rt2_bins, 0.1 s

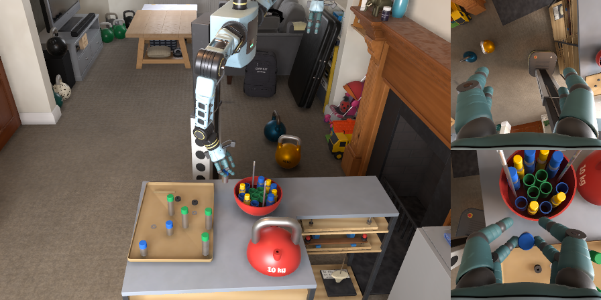R 147 -444 170, 47 11 -88, 24 -97 1, 38, tips 19 -27 131, 19 27 131, -19 20 132, -19 -19 132. L 367 271 606, 0 0 -100, 0 -100 0, 112, tips 19 66 131, 19 -66 131, -19 -66 131, -19 66 131. Base. Camera 504 -1710 1158, -24 80 -56, 96 30 2

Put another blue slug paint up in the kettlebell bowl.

0 143 136 128 130 127 147 169 128 128 128 128 128 128 128 128 128 128 128 128 128 128 128 128 128 128 0 128 128 128 128 128 128 128 128 128 128 128 128 128 128 128
